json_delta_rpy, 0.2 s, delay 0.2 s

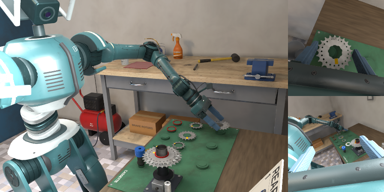R 266 -289 389, 32 93 -19, 94 -34 -6, 110. L 564 352 53, 74 5 -67, 7 -100 0, 84. Base. Camera 792 -633 536, -47 82 -33, 88 48 -7

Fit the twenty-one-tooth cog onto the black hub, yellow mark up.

{"left": {"position": {"x": -10.0, "y": -48.0, "z": 24.6}, "rotation": {"roll": -0.9, "pitch": 0.3, "yaw": -2.7}, "grip": 0.67}}
